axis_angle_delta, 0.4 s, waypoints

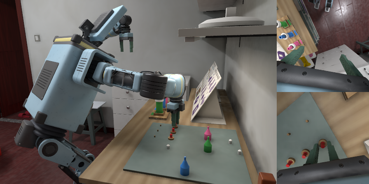R 404 -442 36, 0 1 -100, 96 28 0, 26. L 484 120 403, 0 0 -100, 0 100 0, 110. Base. Camera -384 -1179 476, 58 78 -24, 80 -60 -3

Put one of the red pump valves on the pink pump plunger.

right position: 0.0 0.1 -0.1; rotation: -0.82 -0.57 0.01 0.5; gripper: 0.0
left position: 0.0 0.0 0.0
base: 0.0 0.0 0.0
